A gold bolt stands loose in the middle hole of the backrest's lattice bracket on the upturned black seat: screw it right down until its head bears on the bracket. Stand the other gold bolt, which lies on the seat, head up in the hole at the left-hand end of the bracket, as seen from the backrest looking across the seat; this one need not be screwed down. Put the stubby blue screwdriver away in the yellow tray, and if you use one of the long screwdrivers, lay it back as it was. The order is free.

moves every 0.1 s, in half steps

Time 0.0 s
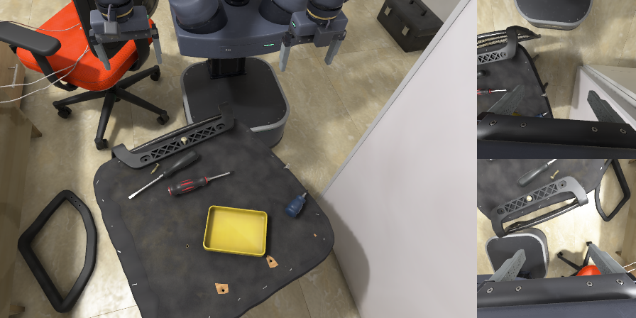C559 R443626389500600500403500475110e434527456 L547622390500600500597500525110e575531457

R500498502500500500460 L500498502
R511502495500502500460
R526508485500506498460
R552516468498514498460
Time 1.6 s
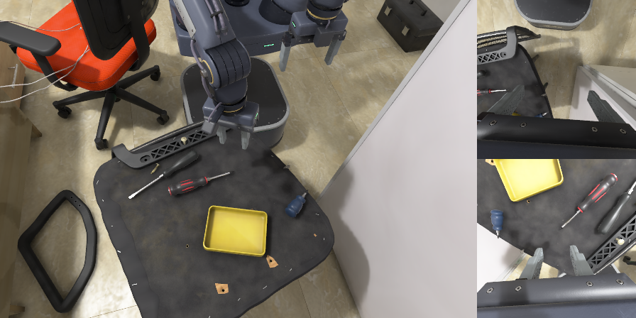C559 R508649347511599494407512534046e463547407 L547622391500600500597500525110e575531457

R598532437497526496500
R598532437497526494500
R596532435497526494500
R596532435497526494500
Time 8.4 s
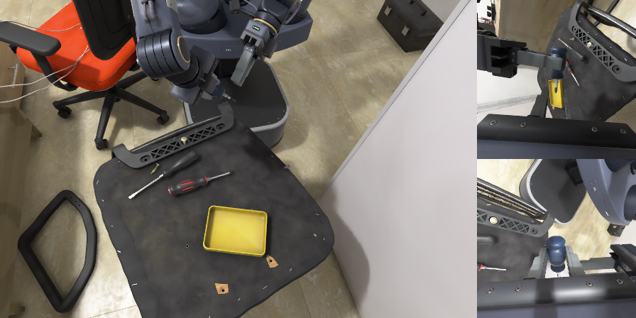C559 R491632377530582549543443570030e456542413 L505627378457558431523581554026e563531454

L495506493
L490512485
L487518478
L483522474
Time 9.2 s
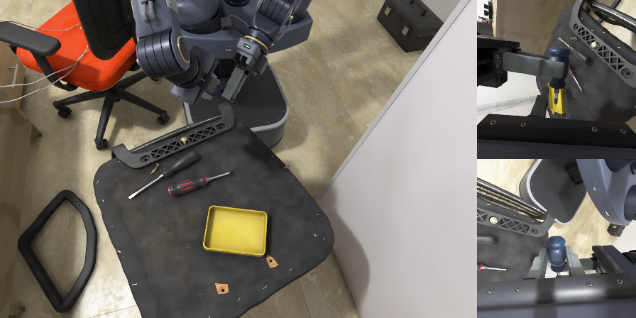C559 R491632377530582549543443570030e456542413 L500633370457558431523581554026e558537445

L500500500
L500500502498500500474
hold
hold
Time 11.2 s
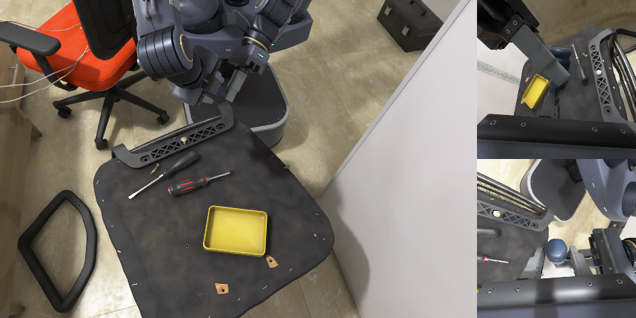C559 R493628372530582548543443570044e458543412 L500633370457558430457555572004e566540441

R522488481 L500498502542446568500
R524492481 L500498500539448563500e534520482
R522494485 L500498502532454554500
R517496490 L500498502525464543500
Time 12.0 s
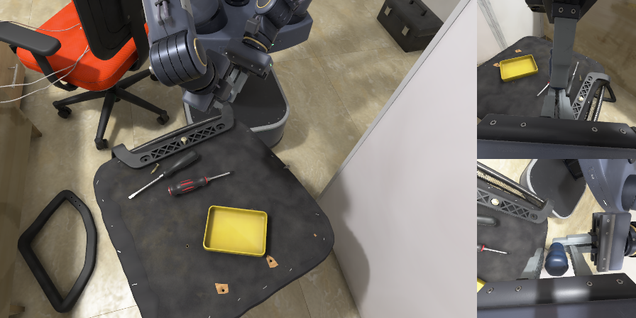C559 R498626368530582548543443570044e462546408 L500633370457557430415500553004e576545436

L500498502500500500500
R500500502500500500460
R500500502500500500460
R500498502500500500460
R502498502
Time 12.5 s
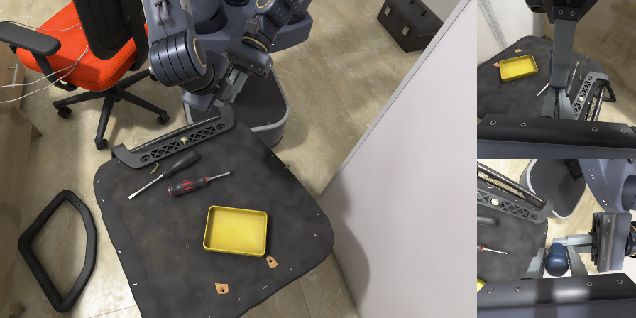C559 R498626368530582549543443570031e461546408 L500633370457557431415500553004e576545436

R502498502500500500464
hold
L500498502500500500522
hold
hold
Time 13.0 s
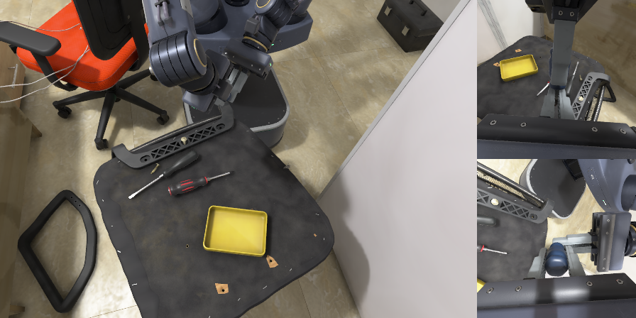C559 R498626368530582549543443570030e462546408 L500633370457557430415500553013e576545437

hold
hold
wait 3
L507492511
R500498502500498500500 L513482522
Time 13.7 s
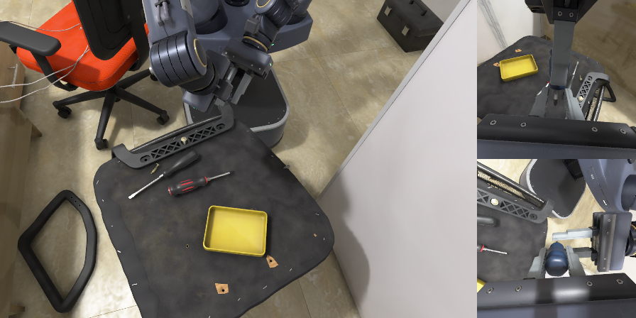C559 R498626368530582549543443570030e462546408 L500633371457558431415500553026e576545437

R494502501496488500500 L522466537
R488508503494472499500 L528454548
R479514506488448497500 L534444552
R471520507484426496500 L534440554
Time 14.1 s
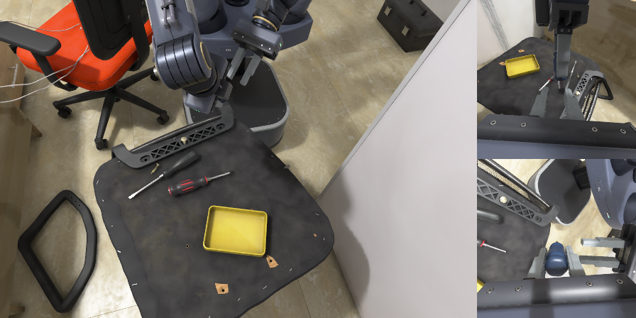C559 R496628368521584550527446579030e463547407 L506624379457557430415500553026e580537450

R463524506480414496500 L534438554
R463526504480412498500 L530444550
R466524502480412496500 L522458537
R466526500483408494500e492488513 L513472526
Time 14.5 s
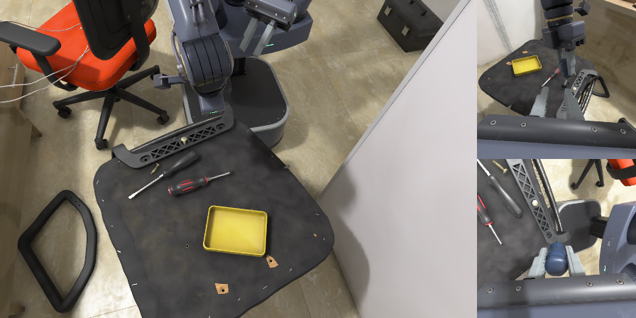C559 R488634369493590542470458586030e464546408 L512612390457557430415500553026e583528469

R466524498483412492500e482486516 L507486513
R468524498485414490500
R470524498487412488500
R472524499490412487500
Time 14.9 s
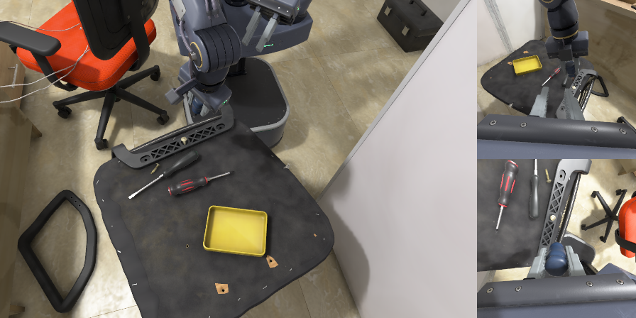C559 R481640368478595522421470553030e460542412 L513611391457557431415500553026e583528473

R474522499494412485500
R474522499496412483500
R476524501500412482500
R477524503502410482500
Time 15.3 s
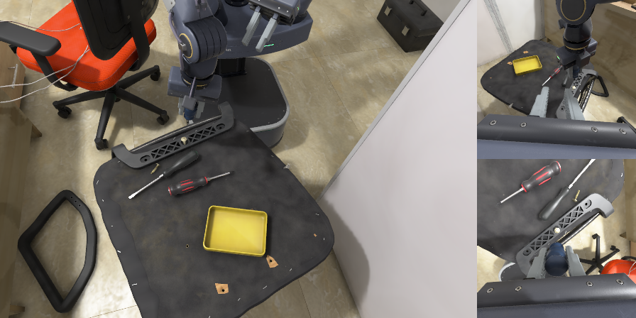C559 R476645368482598505402482493030e451540416 L513611391457557431415500553026e583528473

R477524503502410482500
R477524503502412480500
R477524505504412480500
R481524506504418482500
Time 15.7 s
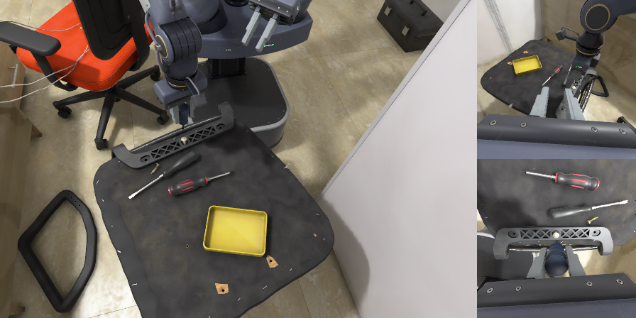C559 R471651368494600500424495435030e441541418 L513611391457557431415500553026e583528473

R485528504501442488500
R494530503501472494500
R500520504500488498500
hold
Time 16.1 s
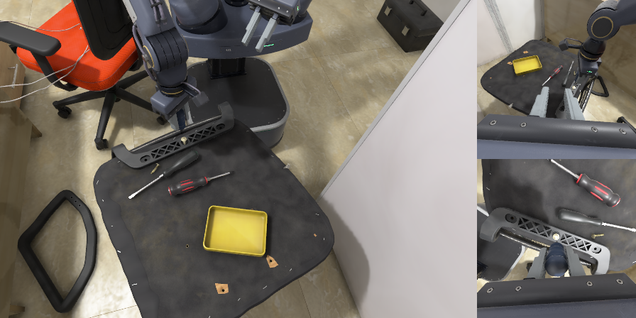C559 R469656369500600500446500416030e437544416 L513611391457558431415500553026e583528473

hold
R500498500
hold
R502502502
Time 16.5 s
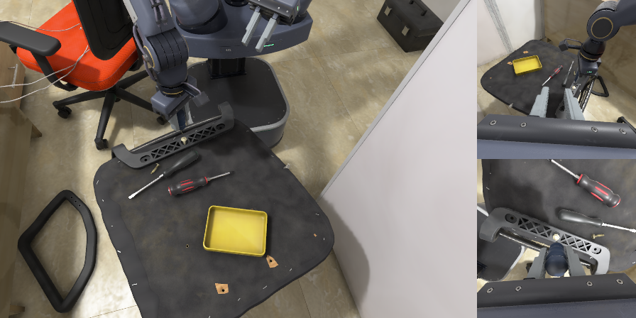C559 R469656369500600500446500416030e437544416 L513611391457558431415500553026e583528473

R502506502e495508491
R504510502
R502510500
R502510502
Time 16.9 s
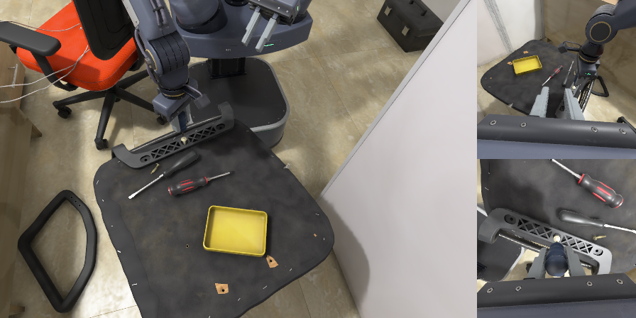C559 R470658369500600500446500416030e436545414 L513611391457557431415500553026e583527473

R502510502
R502510502
R500510500
R500510500
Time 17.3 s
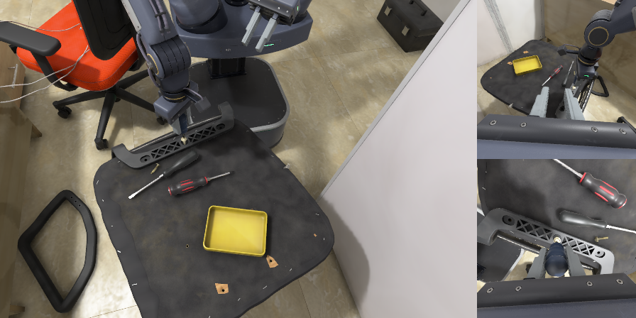C559 R470661369500600500446500416030e437547413 L513611391457558431415500553026e583527473

R500510502
R500510502
R500498502
hold
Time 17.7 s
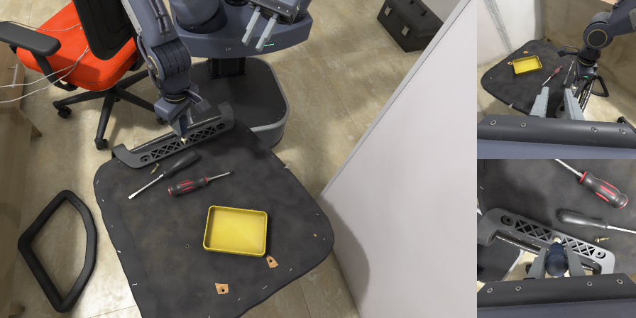C559 R470662369500600500446500416030e437547412 L513611391457557431415500553026e583527472

hold
hold
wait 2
R502500502
R500502502500508500500
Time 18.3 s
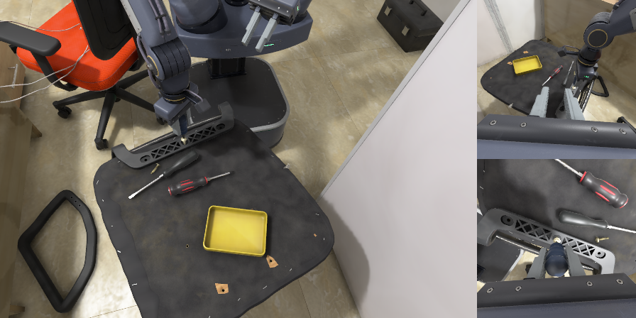C559 R470662369500600500445500416030e437547412 L513611391457557430415500553026e583527473

R500504502500544500500
R500504500500584500500
R500504500500604500500
R500504502500612500500
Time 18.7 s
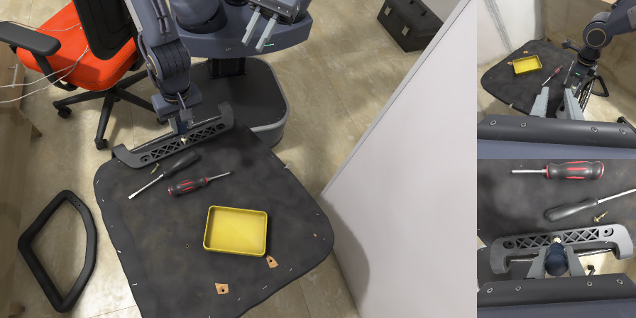C559 R470662369500600500408500462030e441545413 L513611391457557431415500553026e583527472

R498504502500610500500
R498504502500610500500
R498504502500612500500
R498504504500610500500
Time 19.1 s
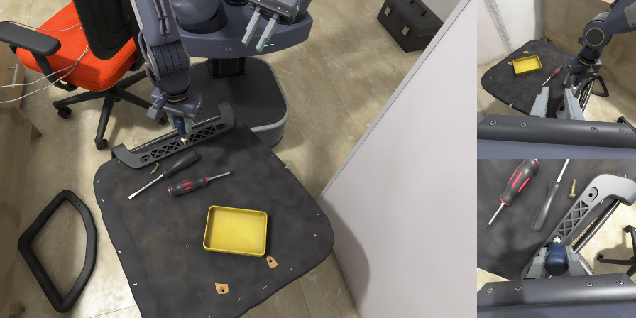C559 R470662368501600500408501540030e448543413 L513611391457557430415500553026e583527472

R498504504500608500500
R498504504502608502500e531496498
R498504504502612502500
R498504504502612500500
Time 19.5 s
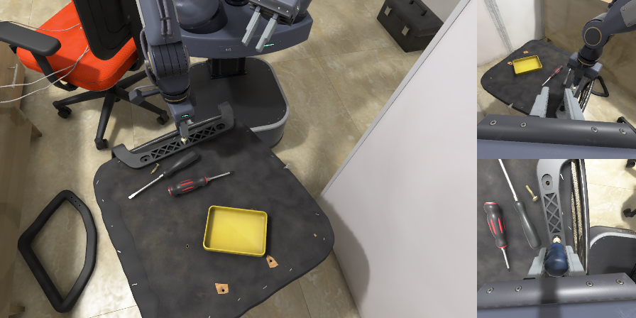C559 R470662368500600499463501593030e454541414 L513611391457557430415500553026e583527472

R497504506500610500500
R499504506502612500500
R499504506502610502500
R499504506502608500500
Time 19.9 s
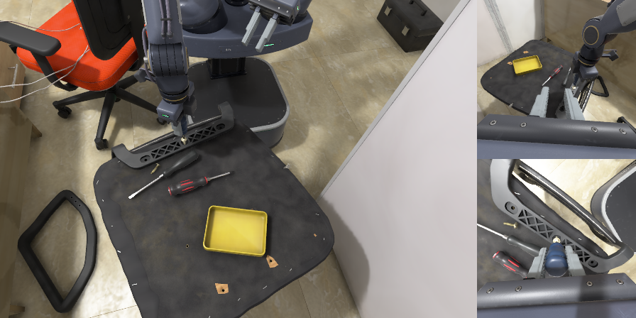C559 R470662369500600499540501591030e462540415 L513611391457557431415500553026e583527472

R499504506502612500500
R499504506502612500500
R502504504502610502500
R501504506502604500500e564510502
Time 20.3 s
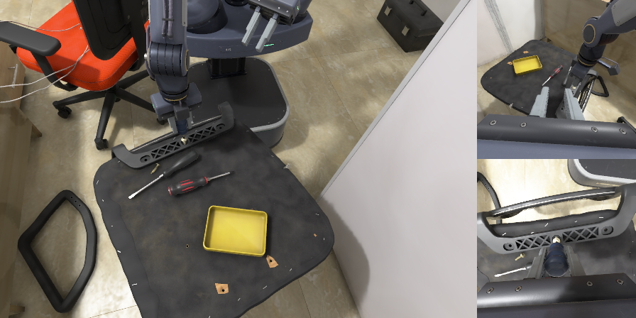C559 R470662369500600499594500535030e472540415 L513611391457557430415500553026e583527472

R500498504502566500500
R500492504502518500500e530502506
R500490502500458502500e498496504
R500494502500412500500e470492500
